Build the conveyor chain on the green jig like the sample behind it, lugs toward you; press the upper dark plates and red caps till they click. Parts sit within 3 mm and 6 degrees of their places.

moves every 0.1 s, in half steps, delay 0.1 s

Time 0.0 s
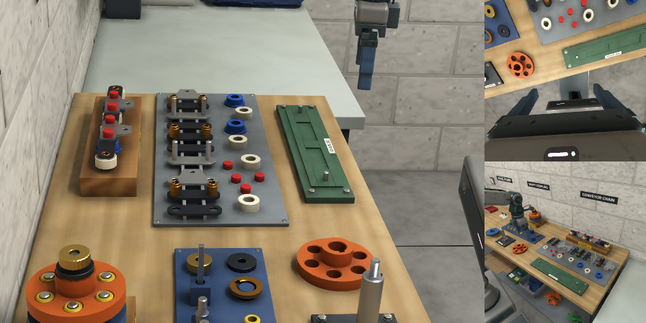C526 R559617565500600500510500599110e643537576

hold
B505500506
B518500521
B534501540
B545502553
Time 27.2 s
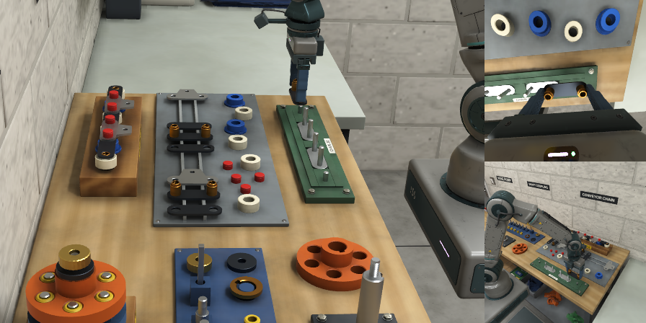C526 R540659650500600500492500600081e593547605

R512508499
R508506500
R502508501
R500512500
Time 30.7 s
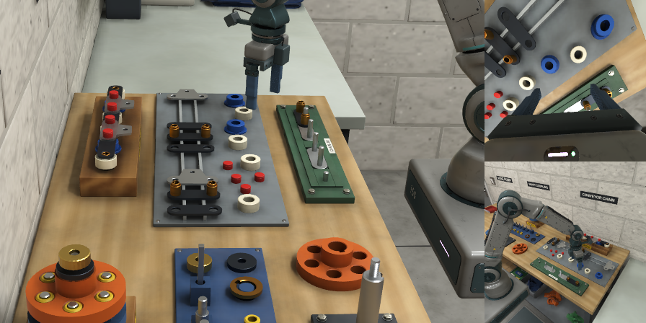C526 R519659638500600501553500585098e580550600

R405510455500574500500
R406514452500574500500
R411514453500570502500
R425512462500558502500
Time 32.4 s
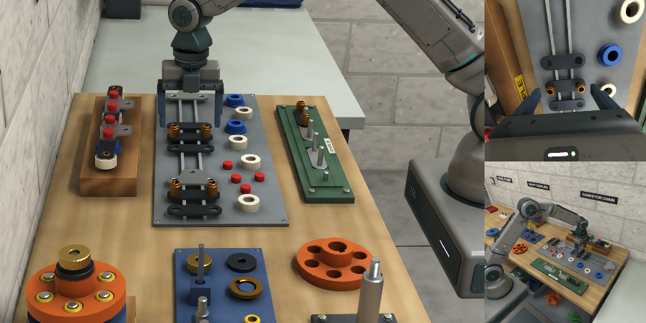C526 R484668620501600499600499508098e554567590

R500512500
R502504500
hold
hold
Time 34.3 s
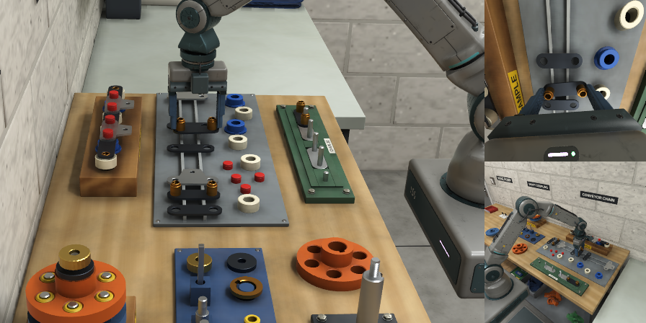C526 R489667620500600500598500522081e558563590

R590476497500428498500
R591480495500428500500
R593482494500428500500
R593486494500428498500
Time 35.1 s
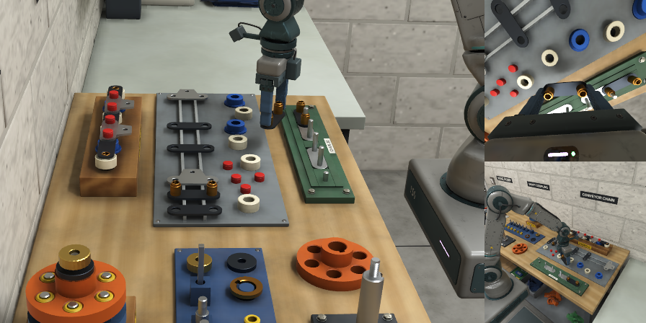C526 R528659619500600500529500596081e589544591

R557496497500454500500
R534498498500472500500
R516498498500488498500
R504500499500496498500
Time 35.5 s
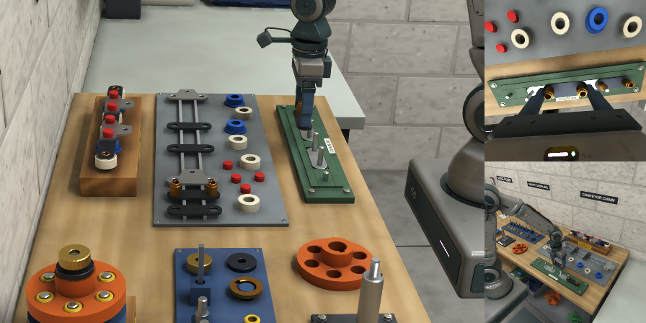C526 R541659618500600500494500600081e599541589

hold
hold
R500498500
hold
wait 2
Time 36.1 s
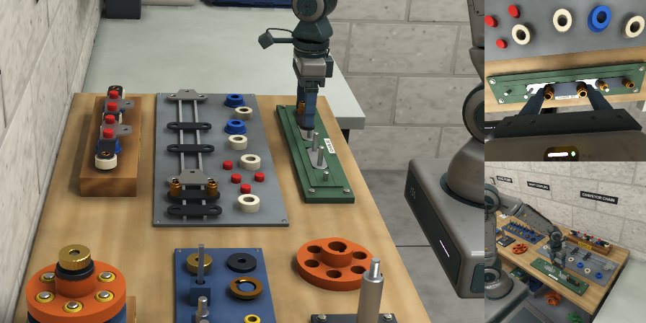C526 R541659618500600500492500600081e599541589

R506500501
R515504501
R521504501
R521504501
R515506503
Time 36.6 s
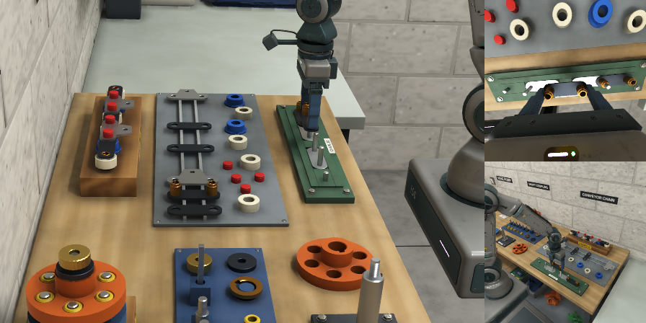C526 R544660618500600500492500600081e600540589

R508508500
R502510500
R500512500
R500518500
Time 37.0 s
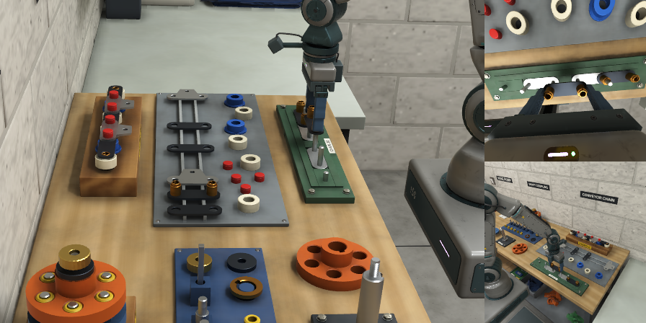C526 R546661618500600500492500600081e600540589

R500522500
R500526500
R500528500
R500524500
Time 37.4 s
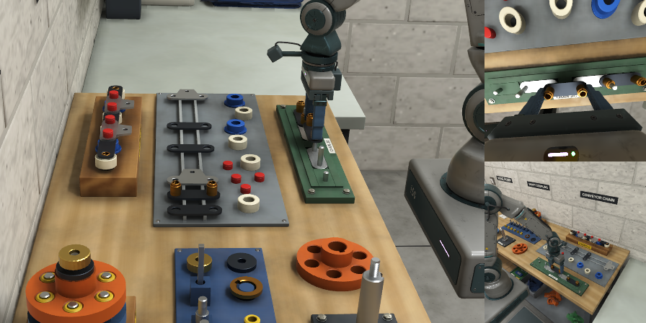C526 R546666618500600500492500600081e597542591

R500520500
R500514500
R500510500
hold
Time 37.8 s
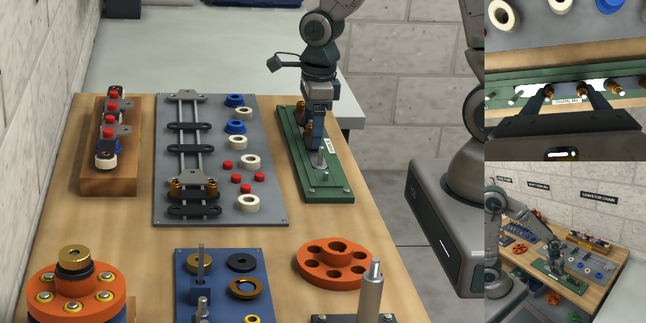C526 R546671618500600500492500600081e593543593

hold
R500502500500500500510
R500502500500500500509
hold
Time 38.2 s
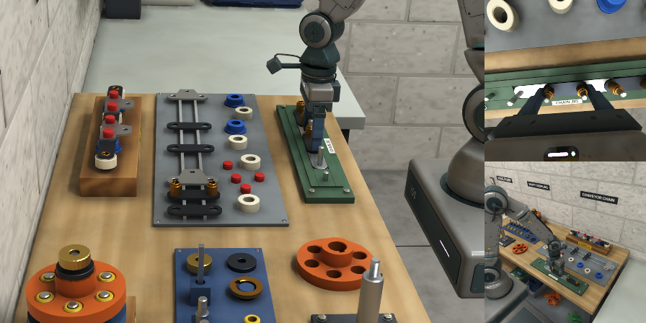C526 R546672618500600500492500600091e593543594

hold
hold
hold
R500486500
R500470500
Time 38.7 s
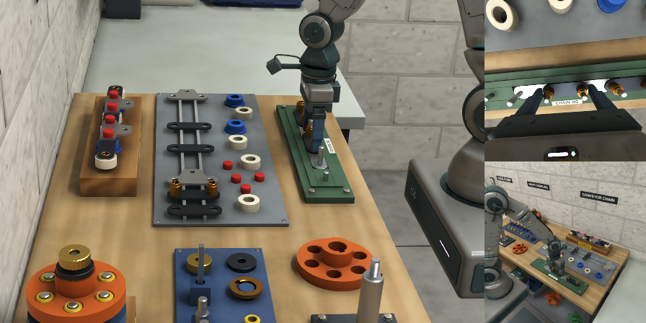C526 R546671618500600500492500600090e593543594

R500458498
R495454495500504500508
R478458478500516500500
R460464460500532500500
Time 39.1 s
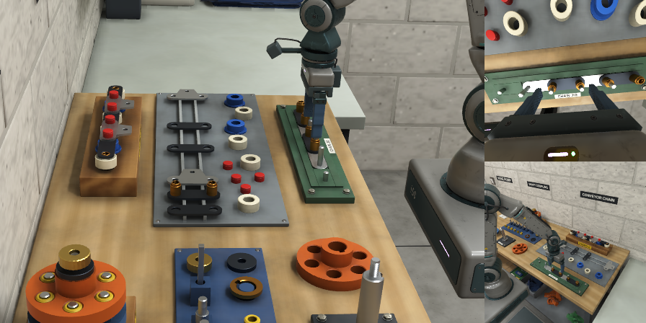C526 R545662618500600500495500600098e598541590

R436474439500548500500
R422484422500560500500
R416494413500566500500
R416500413500568500500e450516487
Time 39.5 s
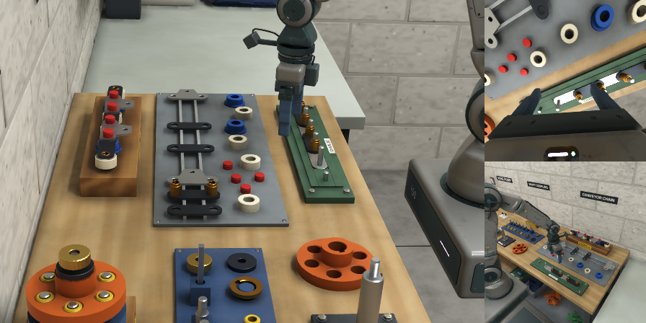C526 R531657603500600500532500595098e596541585

R416506413500568502500
R414510414499568502500
R414514414499566502500
R414516416500566500500
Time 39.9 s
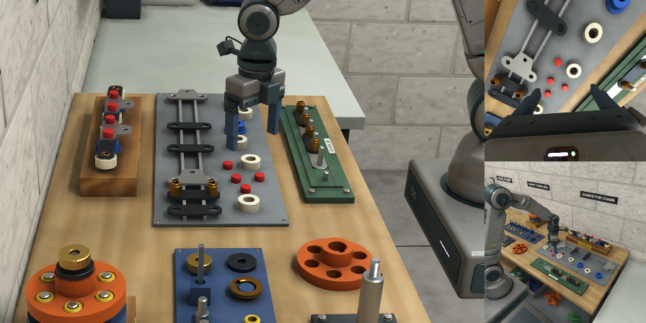C526 R513659584500600500574500567098e583545581

R416518415500568500500
R418518417500564502500
R432514432500554502500
R449512448499542502500
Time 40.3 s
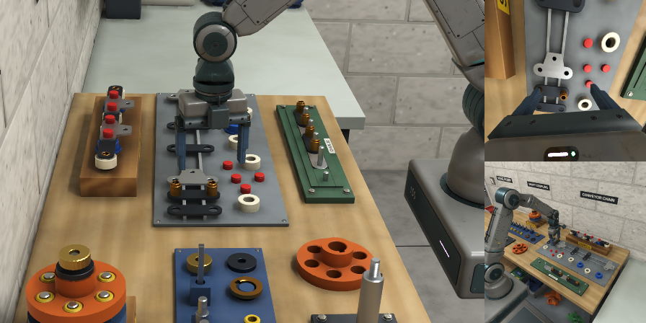C526 R495662566501600500597499525098e569553572

R468506469499526502500
R484502485500512502500
R495500495500504500500
hold
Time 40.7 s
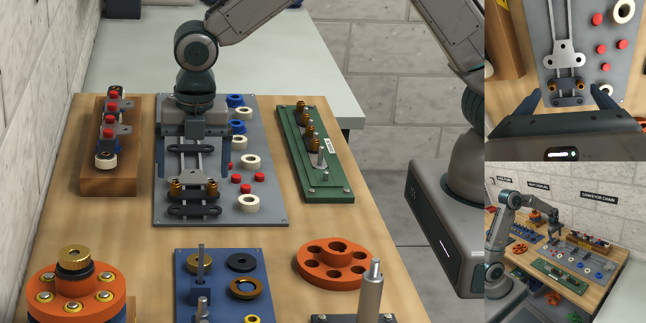C526 R489664559500600500600500509098e563558566

hold
hold
hold
R502512501
R504524501
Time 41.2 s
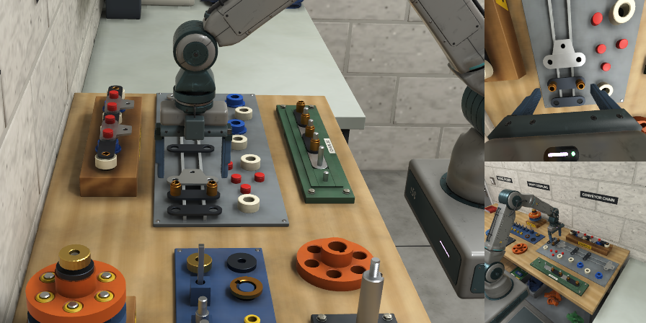C526 R489664559500600500600500508098e563558566

R504532501
R502532500
R502524500
R502512500
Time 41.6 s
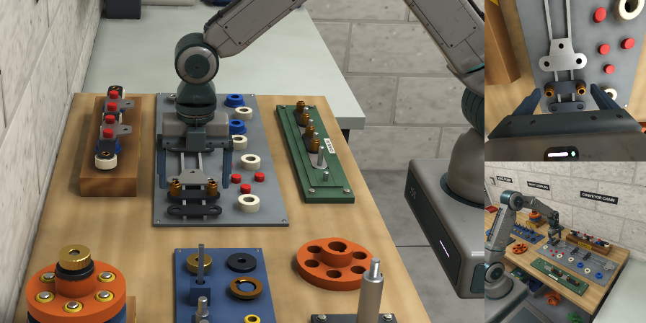C526 R490670560500600500600500508098e561560566

R500504500
hold
R500500500500500500460
R500498502500500500460
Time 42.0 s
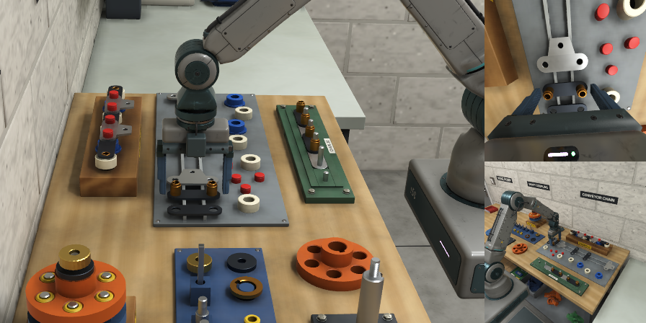C526 R490672560501600500600499508098e560561566

R500500502500500500460
R500500500500500502490
R500500500500500500490
R500500500500500500490
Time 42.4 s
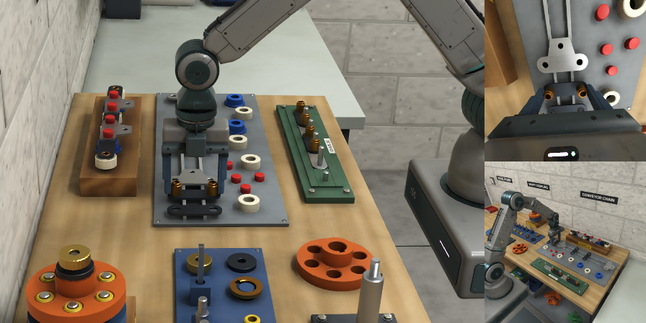C526 R490672560500600500600500508081e560560566

hold
hold
hold
hold
R507484504500494500500
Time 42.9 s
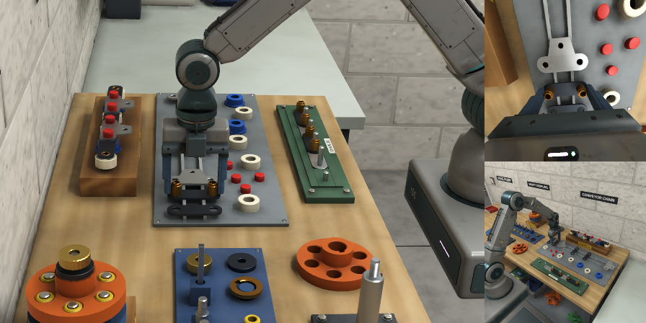C526 R490672560500600500600500508081e560561566

R519470510500484500500
R544464520500466500500
R565468530500446500500
R579472539500434498500
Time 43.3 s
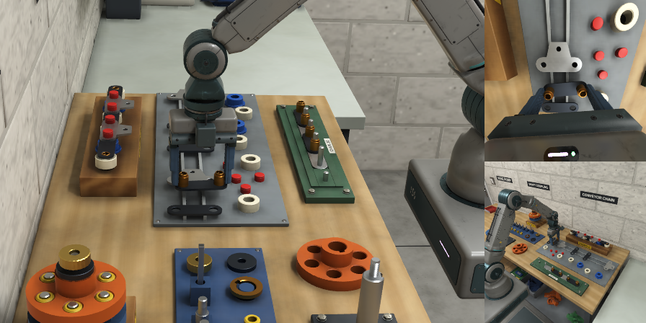C526 R495667562500600500598500522081e565556568

R586476541500430498500
R588480543500428498500
R590484540500428498500
R588486541500428500500
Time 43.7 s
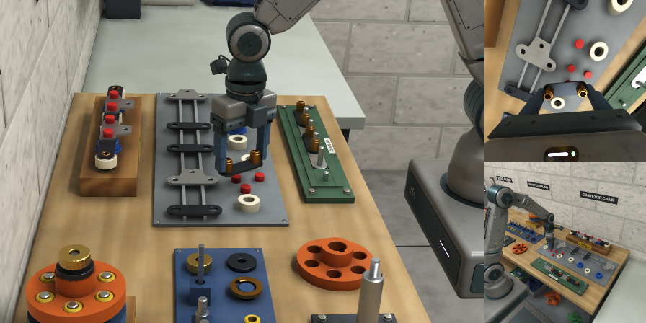C526 R513662571500600500574500567081e580547576

R588490543500428500500
R588492543500428498500
R583492540501430498500
R569494533502440500500
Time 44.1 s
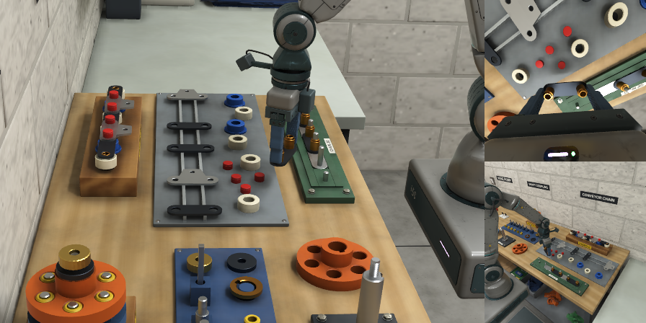C526 R532660580500600499529501596081e595541579

R554496526500454500500
R533498517500472498500
R516500508500488498500
R505500503500496500500
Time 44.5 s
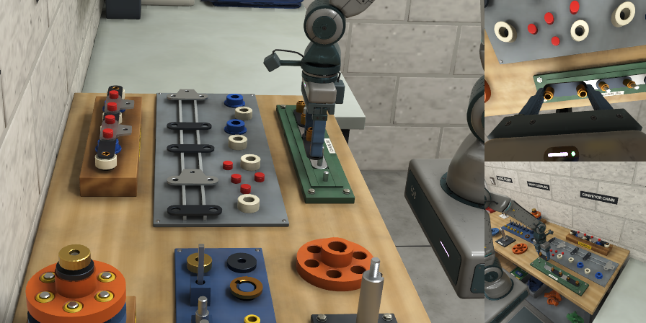C526 R544659586500600500494500600081e605538579

R500498500
hold
hold
hold
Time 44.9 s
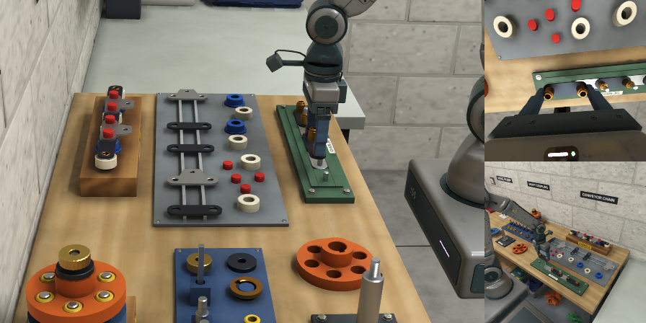C526 R544659587500600500493500600081e606538579

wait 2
R508502500
R516504500
R521504501
R519504502
R513506501
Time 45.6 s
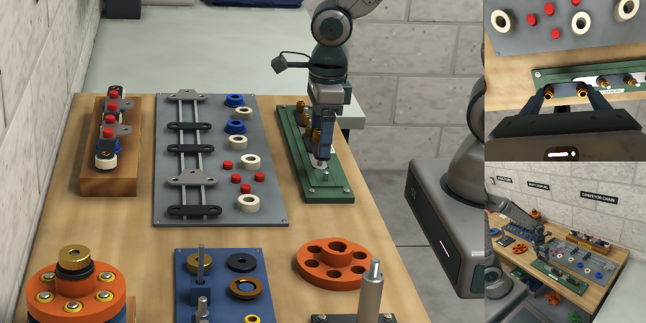C526 R547660587500600500493500600081e607538578

R508506500
R502508501
R500512500
R500516500
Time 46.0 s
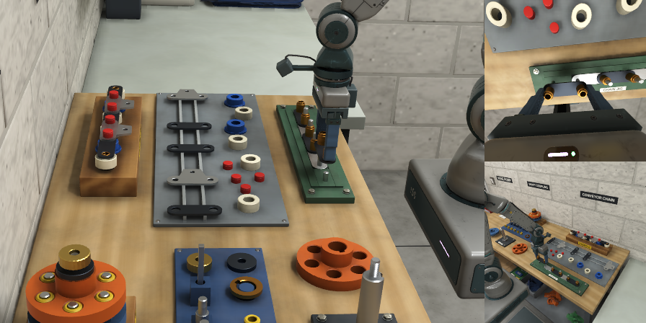C526 R549661587500600500493500600081e607538579

R500520500
R500518500
R502516500
R502516500
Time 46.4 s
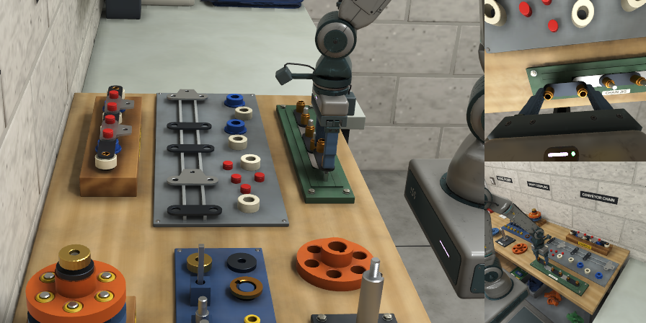C526 R549665587500600500493500600081e604539580

R500516500
R500516500
R500516500
R500516500
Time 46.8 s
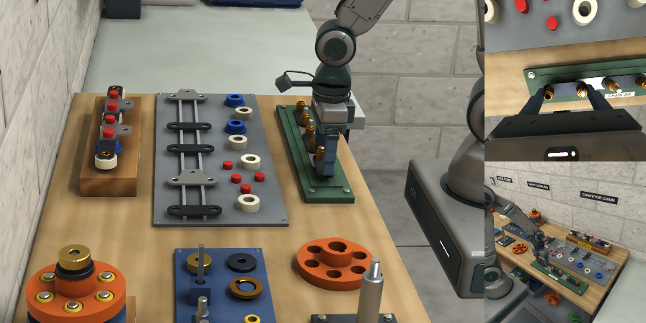C526 R549669587500600500493500600081e600539581

R500512500
R500506500
hold
hold
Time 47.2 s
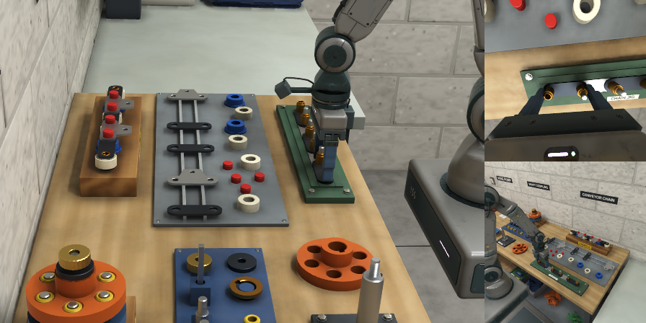C526 R549672587500600500493500600081e598540581

R500502500500500500510
R500502500500500500509
hold
hold
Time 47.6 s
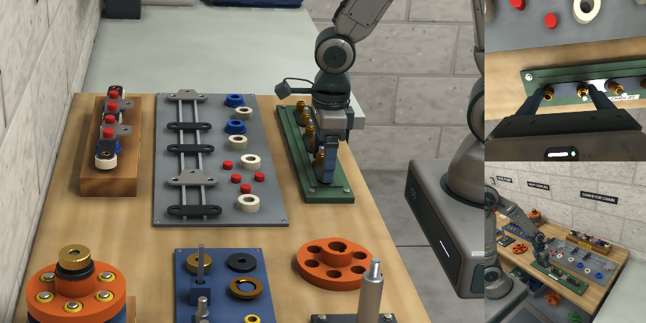C526 R549672587500600500493500600090e597540582

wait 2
R500484500
R500466500
R497452497
R490450492500500500464
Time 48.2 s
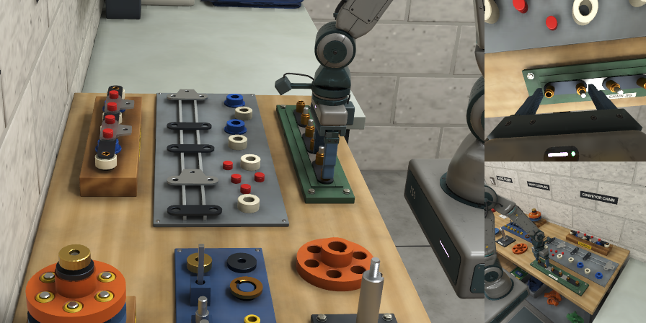C526 R549668587500600500493500600090e601539581

R474462477
R455478459
R438494445
R428504439
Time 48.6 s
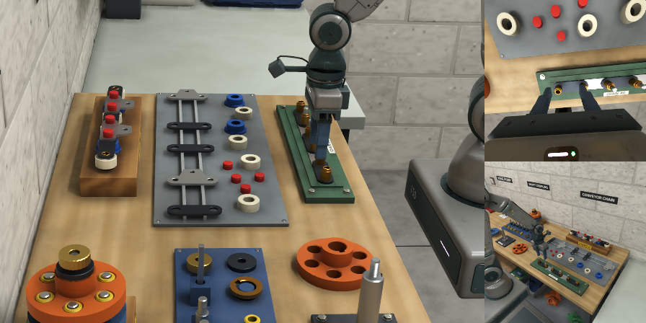C526 R544660582500600500493500600054e604538578

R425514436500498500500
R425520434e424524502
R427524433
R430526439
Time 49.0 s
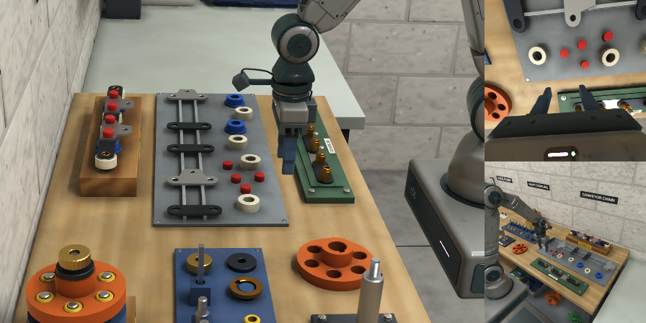C526 R528663568500600500492500600054e590543578

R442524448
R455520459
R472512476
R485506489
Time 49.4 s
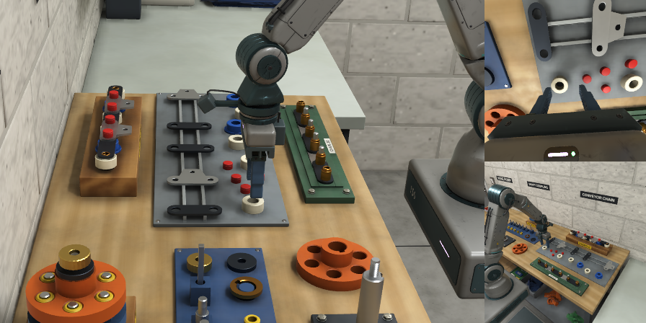C526 R515668556501600500492500600054e576549575

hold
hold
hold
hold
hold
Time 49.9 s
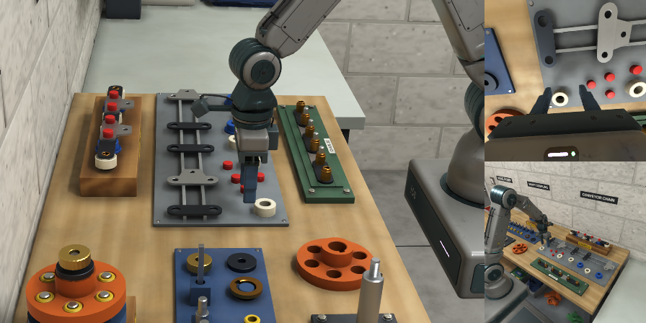C526 R513668555500600500492500600054e574550575

R507500496
R517498494
R530498489
R536500485
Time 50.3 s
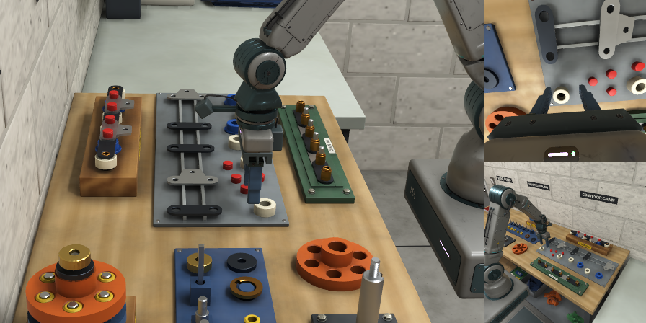C526 R516668554500600500492500600054e575549574

R528500489
R515500494
R506508499
R502518500
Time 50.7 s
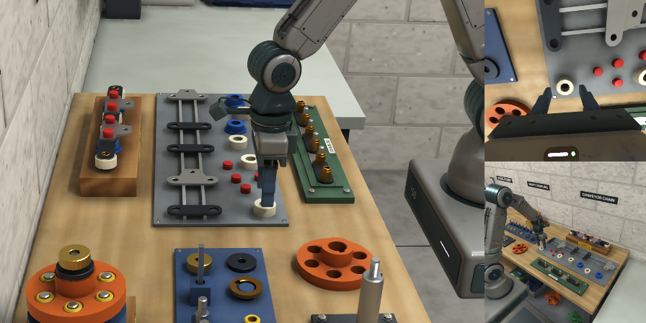C526 R521668552500600500492500600054e579547573

R500524500
R500522500
R500516500
R500510500
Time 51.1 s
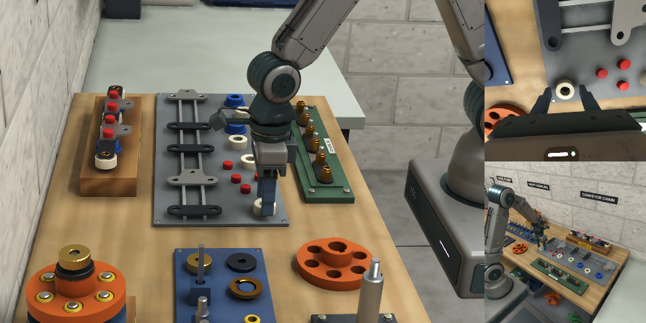C526 R521673552500600500492500600054e576549573

hold
hold
R500500500500500500460
R500500500500500500460
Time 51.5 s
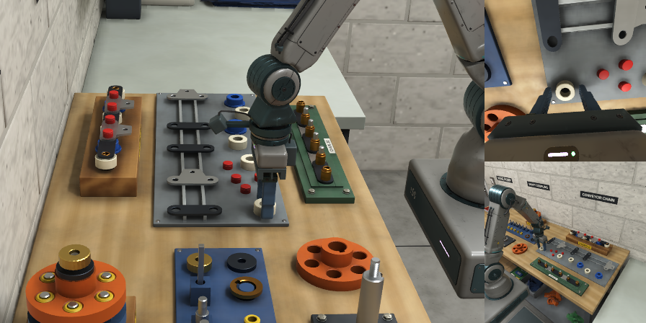C526 R521674552500600500492500600054e575549573

R500500500500500500460
R500500500500500500490
R500500500500500500490
R500500500500500500490
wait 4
R502488501
R505478505
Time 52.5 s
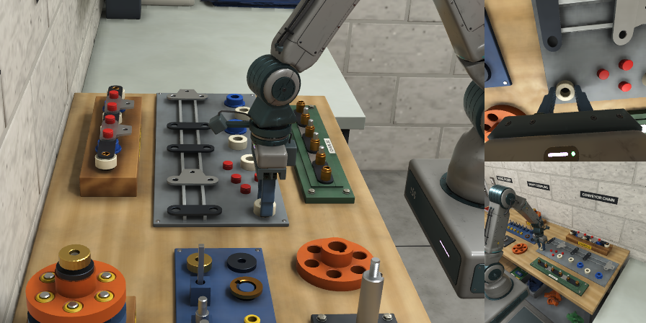C526 R521674552500600500492500600036e575549573

R517470519
R531470536
R548472556
R562474570
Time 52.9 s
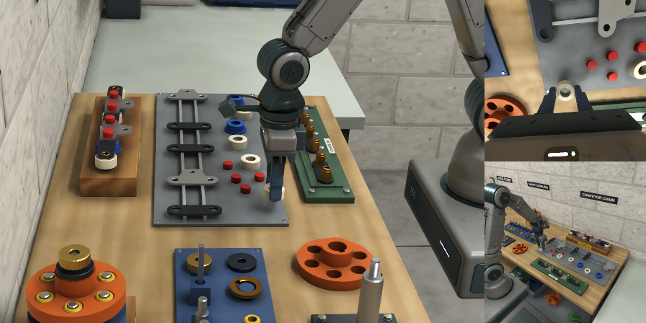C526 R526668557500600500492500600036e582546574

R567478574
R564482571
R554486561
R542490548
